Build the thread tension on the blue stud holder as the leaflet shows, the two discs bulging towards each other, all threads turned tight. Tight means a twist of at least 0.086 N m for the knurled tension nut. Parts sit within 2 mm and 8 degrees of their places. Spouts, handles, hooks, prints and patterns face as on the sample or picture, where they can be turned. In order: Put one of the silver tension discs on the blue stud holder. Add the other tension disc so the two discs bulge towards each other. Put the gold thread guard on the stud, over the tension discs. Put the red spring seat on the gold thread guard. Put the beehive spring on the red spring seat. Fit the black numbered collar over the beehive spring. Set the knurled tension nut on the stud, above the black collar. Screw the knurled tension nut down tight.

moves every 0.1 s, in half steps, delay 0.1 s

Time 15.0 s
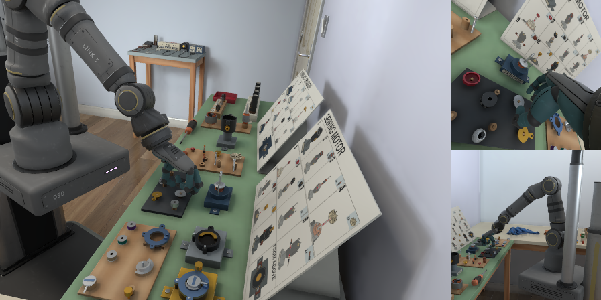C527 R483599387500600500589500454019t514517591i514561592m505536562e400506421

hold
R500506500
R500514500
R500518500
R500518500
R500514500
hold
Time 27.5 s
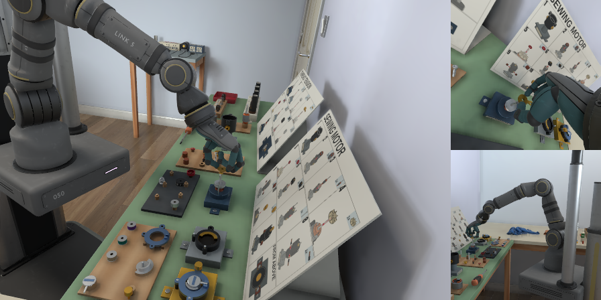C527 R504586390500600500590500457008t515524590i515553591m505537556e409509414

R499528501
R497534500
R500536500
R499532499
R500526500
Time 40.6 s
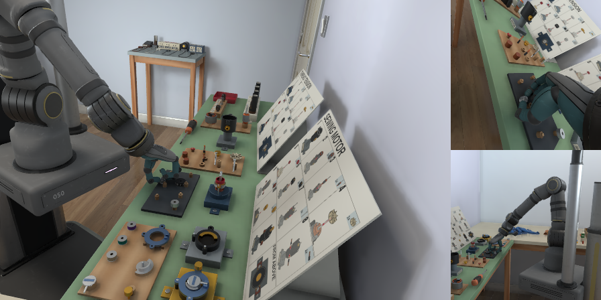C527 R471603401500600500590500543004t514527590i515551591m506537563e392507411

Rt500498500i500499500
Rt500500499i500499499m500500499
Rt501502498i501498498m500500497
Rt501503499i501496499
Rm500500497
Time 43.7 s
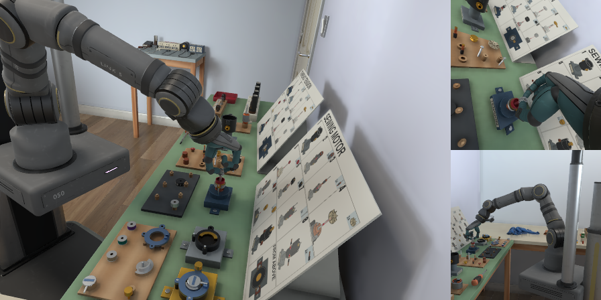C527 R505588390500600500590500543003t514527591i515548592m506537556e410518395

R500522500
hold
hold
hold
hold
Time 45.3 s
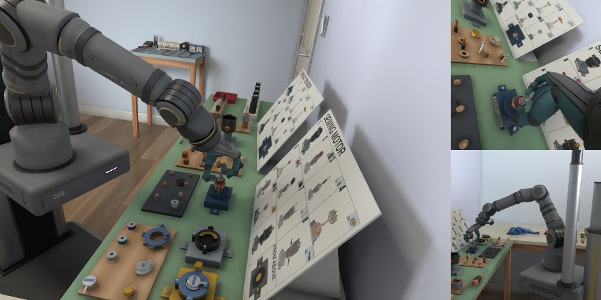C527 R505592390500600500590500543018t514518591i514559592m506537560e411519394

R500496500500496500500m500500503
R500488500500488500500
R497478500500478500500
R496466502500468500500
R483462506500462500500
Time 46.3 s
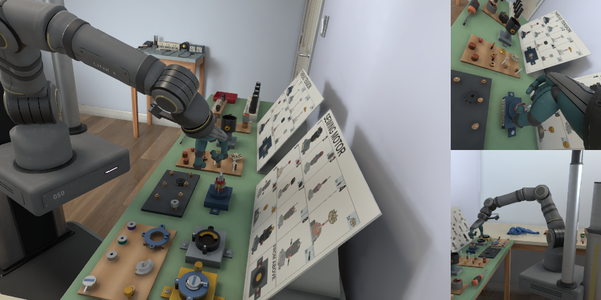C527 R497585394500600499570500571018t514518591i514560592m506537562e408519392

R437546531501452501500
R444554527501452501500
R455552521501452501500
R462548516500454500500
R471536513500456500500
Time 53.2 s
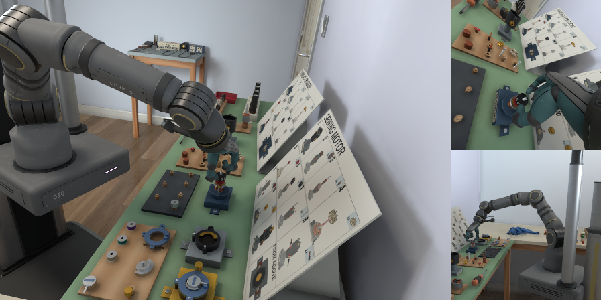C527 R505590390500600500568500573017t514518591i514560592m506537558e415526388

R499490499
R499472499m500500502
R500456500
R500446500
R500454500
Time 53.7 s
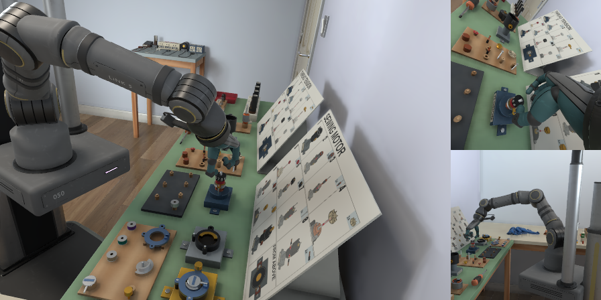C527 R505585390500600500568500573017t514518591i514560592m506537562e414525389

hold
R499484499
hold
hold
hold
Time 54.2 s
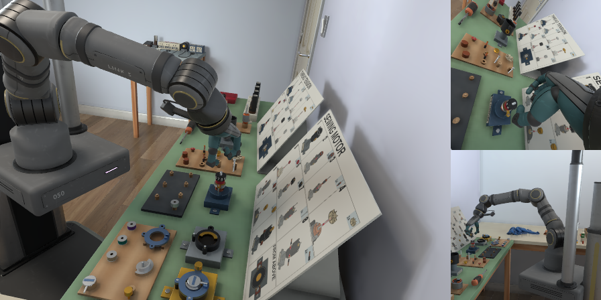C527 R505581390500600500568500573017t514518591i514560592m506537562e414524390

R500500500
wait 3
R500500500
hold
hold
Rt500500501i500501502
Rt500496507i500507508m499501510
Rt500485513i501518513m498511528
Rt499476512i504524510m499537540
Rt499476505m501548531
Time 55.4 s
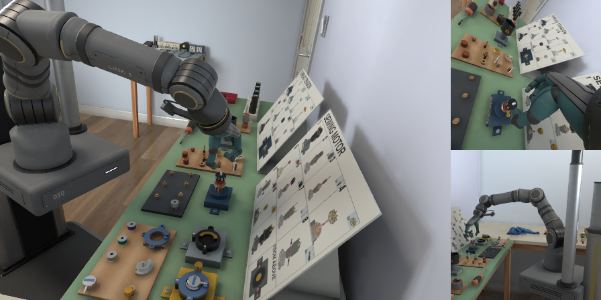C527 R505581390500600500568500573046t514504604i515579605m504547592e414524390

Rt499485500i505508500m502540514
Ri503504499m501523501
Ri502503499
hold
R490500496t500505501i501492501m500493500
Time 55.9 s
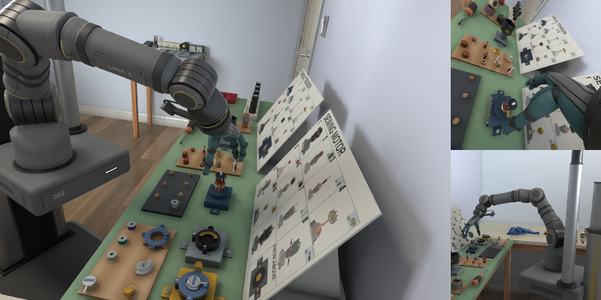C527 R505581390500600500568500573081t513490603i519589604m505589605e414524390

R473500485500498500500t500511501i500486501m500487500
R446506470t499515501i500486501m500487501
R417518454500496500500t499513500i500489500m500488500e439484486
R401540444500494500500t500511500i500489500m500488500
R398566444t500512500i500489500m500488500
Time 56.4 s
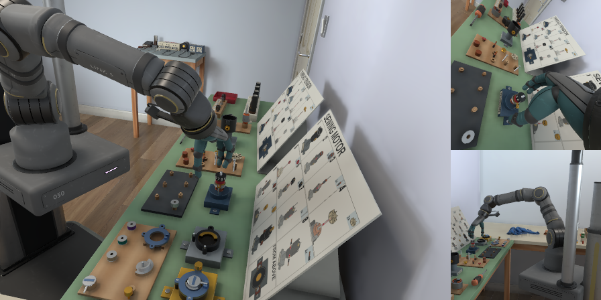C527 R494584385501600500567500574051t513507605i520570606m505571605e406522388

R413574453501494501500t500512500i500489500m500488500
R434566465501494501500t500511500i500495500m500490500
R457546476t500505500i500494500m500495500
R474528486499496501500t500503500m500497500
Rt500503499i500497499m500498499
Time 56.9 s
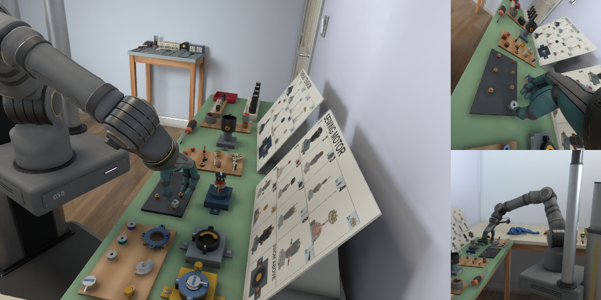C527 R482595378500600500565499576027t513519605i520559606m505558605e399522385

Rt501516496i499492498m500491497
Rt500503500i500498500m500498500
Rt501510498i500495499m500496499
Rt500494502i501504501m500504502
Rt500494501
Ri500504501m500504501
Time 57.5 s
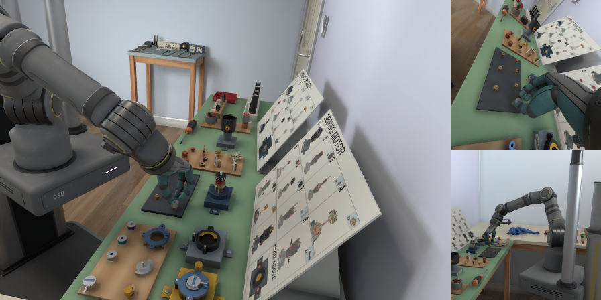C527 R481596377500600500564500577012t513529603i520553605m505553604e399523384

R500504500
R500510500
R499516499
R499518499
R499516499
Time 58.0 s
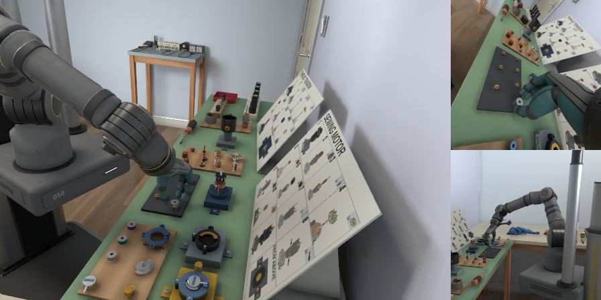C527 R481597377500600500564500577022t513522604i520557605m505557605e399523384

R500510500
hold
hold
hold
Rt500503500i500497500m500497500
Rt500505500i500494500m500495500
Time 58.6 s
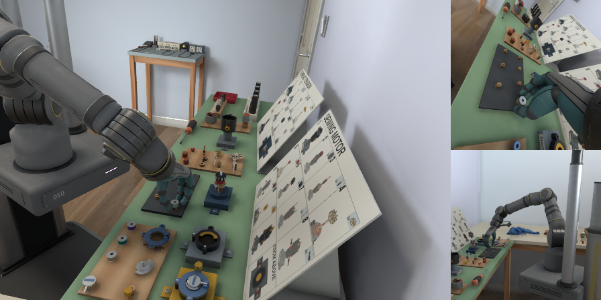C527 R481599377500600500564500577022t513522604i520557606m505557605e399524383

Rt500505500m500495500
Rt500504500i500494500m500495500
Rt500504500i500494500m500495500
Rt500499500i500499500m500495500
Rt500503499i500497499m500499499
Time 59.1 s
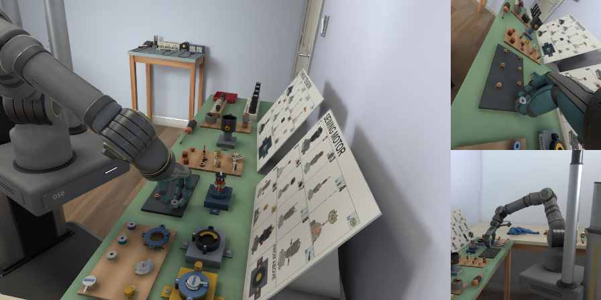C527 R481599377500600500564500577011t513526605i520550606m505550606e399524383

Rt501507498i499496498m500498498
R499498499t500506498m500499498
R500488500i499497499m500498499
R503472500
R514446508500496500500
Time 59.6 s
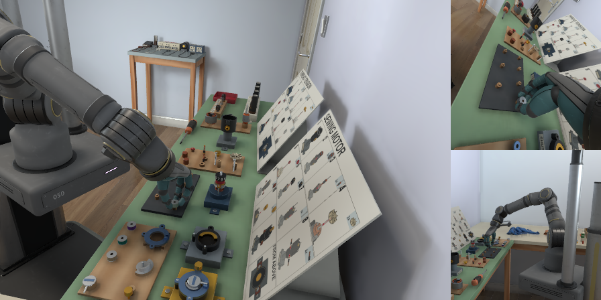C527 R481598377500600500564500577011t513527604i520550606m505551605e399523384

R532426516500490500500t501505499
R559418531500486500500
R580424543500484500500
R593444553500482500500
R595464554500482500500
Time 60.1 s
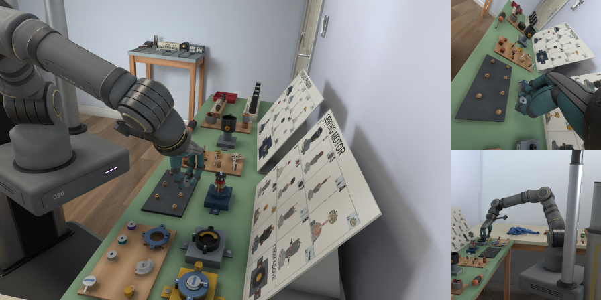C527 R490585382500600500558501581011t513527604i520550606m505551605e407524386

R580484546500482500500t501506499i499496499m500497499
R563494535501484499500
R540500522501488499500
R523500511t501507498
hold
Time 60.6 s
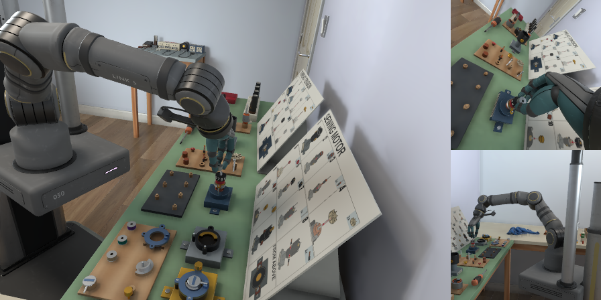C527 R503582390500600500549500587011t513527605i520549606m505550605e418530387

hold
R500500500
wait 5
R499498499
hold
hold
R499504501
R499512501
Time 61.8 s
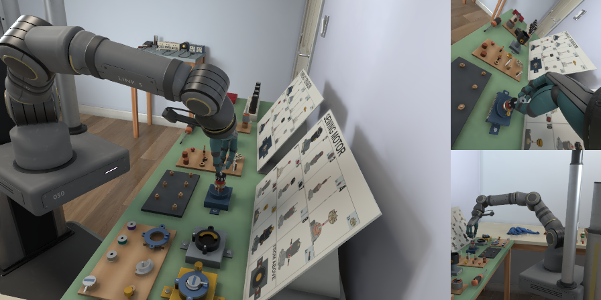C527 R504582390500600500549500587010t513527604i520550606m505550605e419530387

R499516501
R497516500500506500500
R499512501500538500500
R500506500500576500500
R499502499500608500500
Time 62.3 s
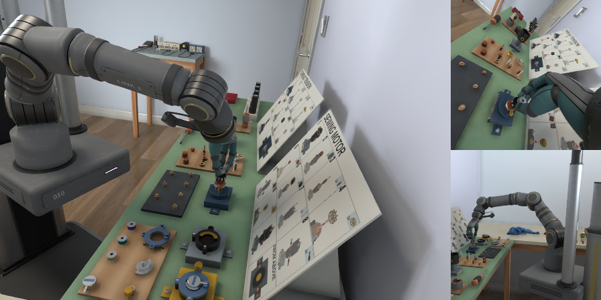C527 R504585391500600500557500582010t513527604i520550606m505550605e415527387

R499500499500616500500
R497500497500590500500
hold
hold
hold
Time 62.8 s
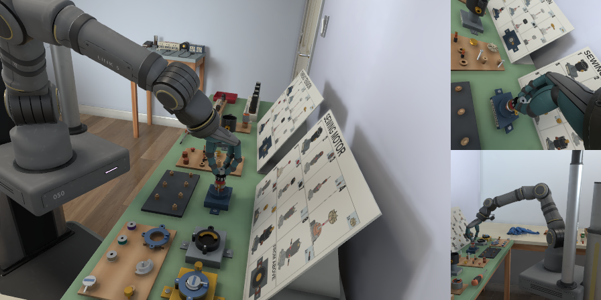C527 R504585391500600500593500537010t513528604i520550606m505551605e408516397

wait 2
R500500497500500500500t501504499i500496499m500497499
Rt500501500i500499500m500499500
Rt500499500i500501500m500501500
Rt500499500i499501500m500501500
Rt500498500i499502500m500502500
Rt500497500i499502500m500503500
Rt500494500i500507499m500506500
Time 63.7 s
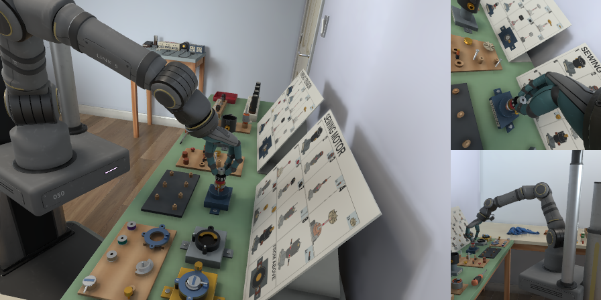C527 R504585390500600500594500535014t513526604i520552606m505553606e408516398

Rt500494500i500509499m500506500
Ri500506499
Ri500502500
hold
hold
R500498503
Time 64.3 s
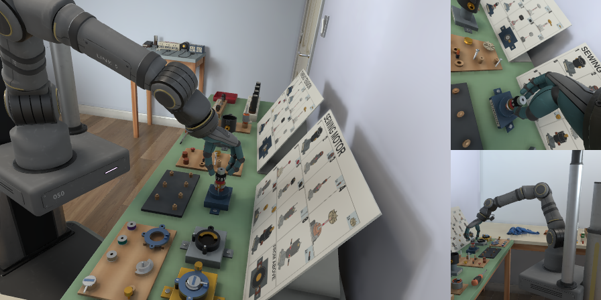C527 R504585390500600500593500535028t512519604i520560605m505559606e408516398

R508496518500496500500
R515494534500492500500
R526494536500488500500
R535496527500488500500
R538498509500488500500
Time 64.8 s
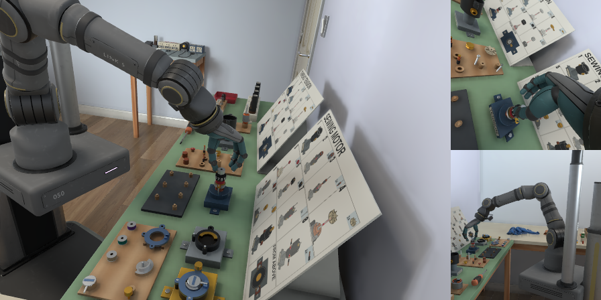C527 R506584395500600500592500539029t513518604i520560605m505559606e409516398

R537500491500486500500
R525500474500486500500
R509500464500486500500
R488500464500486500500t493500500
R471502472500486500500t493497501
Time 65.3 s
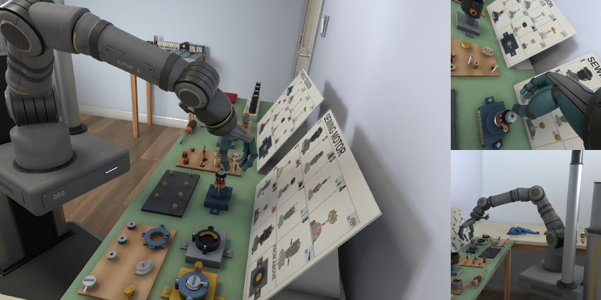C527 R511584392500600500588500548021t515526603i520560605m505559606e415521394

R463502490500486500500t494493501
R462502508500486500500t498491502
R474500528500486500500t501491501
R490500537500488500500t504494501
R508500535500488500500t505497500
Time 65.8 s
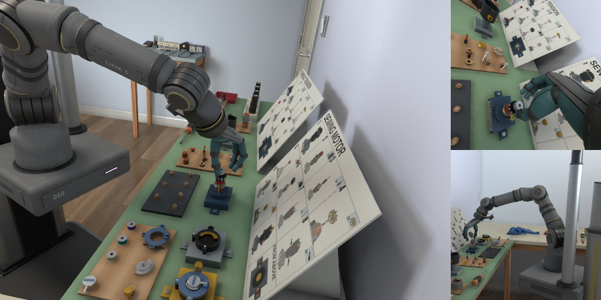C527 R506584393500600500583500556032t508515605i520560605m505559606e411520394

R525500526500488500500t506501500
R531500508501486499500t505504500
R534500491501486499500t503508500
R522500474500486500500t499510499
R508500463500486500500t495509499
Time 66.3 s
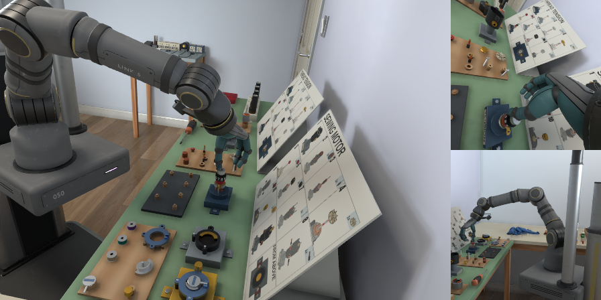C527 R510584396500600500578500562033t521514605i520560605m505559606e415522393

R489500462499486499500t493507499
R474500470500486500500t490500500
R464502488500486500500t488494501
R463502504500488500500t489487502
R472500518500488500500t491481504
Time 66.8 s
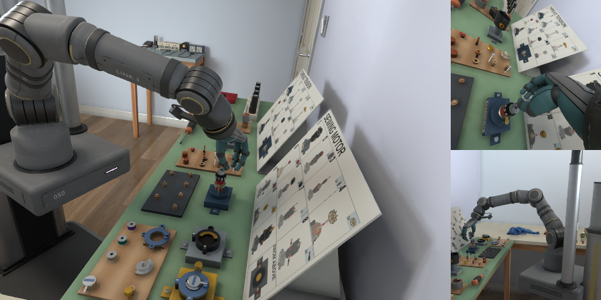C527 R507585394500600500572500570010t511537600i520560605m505559606e415524390

R486500526500488500500t495476505
R503500523499486501500t498472505
R520502514499486501500t500472504
R528504496500486500500t501475503
R528506480500488500500t502478502
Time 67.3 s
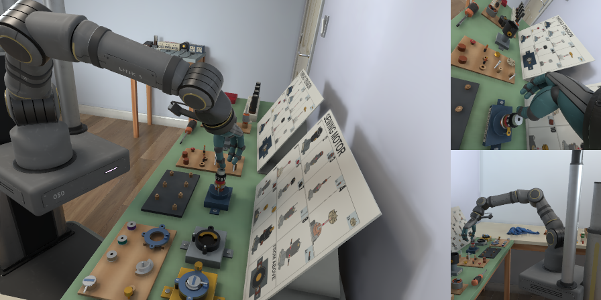C527 R508584398500600500565500576028t511519604i520560605m505559606e417525391

R516506466500488500500t500482500
R500508456500488500500
R482508458500488500500
R467508465500488500500t494481500
R460508487500486500500t499479501
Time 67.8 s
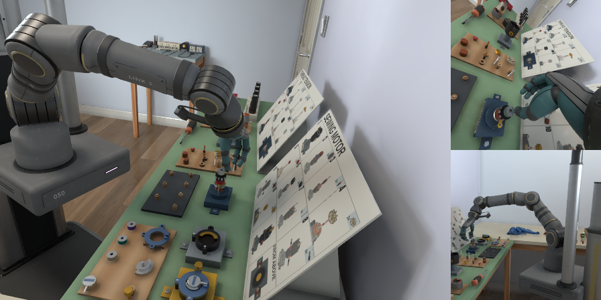C527 R508585393500600500559500581037t510510605i520560605m505559606e420529388

R465500514500486500500t502498501
R479498527500486500500t502512500
R495498534500486500500t502515500
R513500529500486500500t502511499
R526500519500488500500t501507500
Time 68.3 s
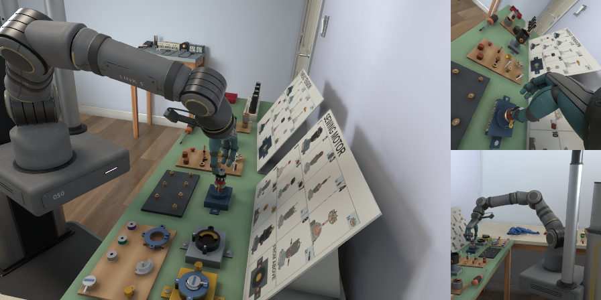C527 R504585396500600500551500586034t512513605i520560605m505559606e417527388

R533500503500488500500t499508499
R531500485500488500500t496508499
R520500470500486500500t492507499
R502502460500486500500t490502499
R479506458500486500500t493498500
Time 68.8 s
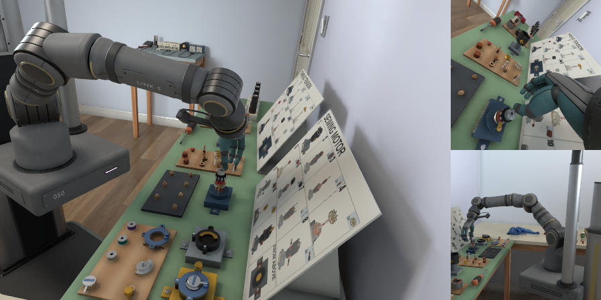C527 R509585395500600500543500590021t513526603i520560605m505559606e425533388

R464510463500488500500t496494501
R467508474500490500500t499492501
Rt502492501
Rt503496501
R496500499t504499501
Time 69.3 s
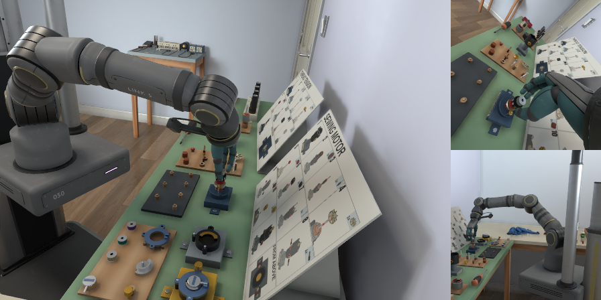C527 R504586390500600500538500593028t509519604i520560605m505559606e422534386

hold
hold
R489494514
R481490532
R486490547
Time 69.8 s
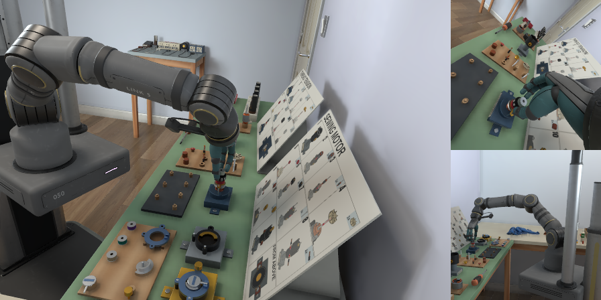C527 R503585392500600500537500593028t513519605i520560605m505559606e421532386

R500494552
R524498542
R540500524
R541500498
R533500477
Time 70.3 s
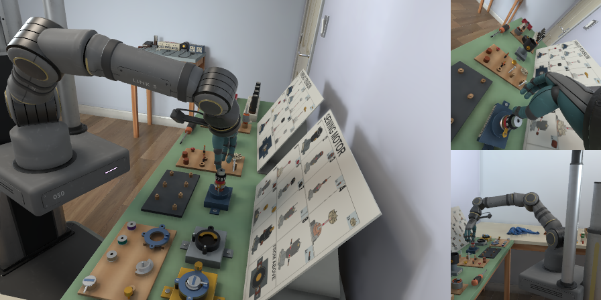C527 R506585399499600500537500593027t514520605i520560605m505559606e423532389

R516500463
R500500459
R482500464t498495500
R468500475t499492501
R463500495t501491501
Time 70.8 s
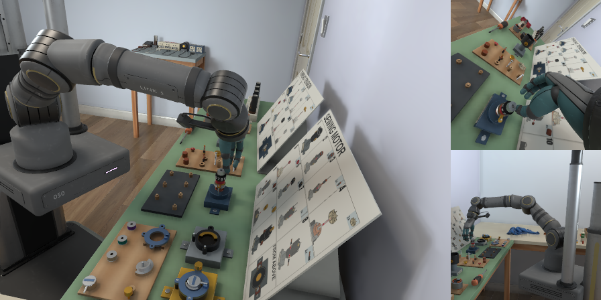C527 R507585393500600500537500593026t509522604i520560605m505559606e425534388

R466500515
R480500530t505497500e474480498
R497500535t504500500
R515500528t503503500
R529498519t502505500
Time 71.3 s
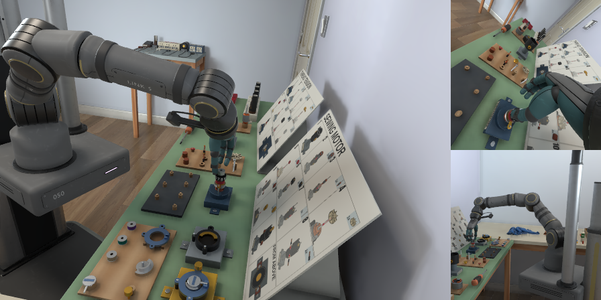C527 R503585397500600500537500593034t514513605i520560605m505559606e420531387

R534498499t500506499
R532500484t496506499
R520500470t493506499
R506500462
R485500464t489497501
